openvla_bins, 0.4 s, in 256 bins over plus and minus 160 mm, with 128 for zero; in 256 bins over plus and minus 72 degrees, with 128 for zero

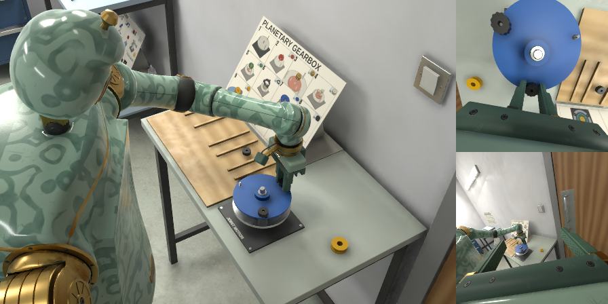R 137 216 571, 32 -60 74, 94 27 -20, 110. L 143 79 1316, -1 73 69, -40 -63 66, 25. Base. Camera 1867, 0 -73 -69

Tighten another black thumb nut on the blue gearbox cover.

128 128 128 128 128 128 255 128 127 128 127 193 188 0 128 128 128
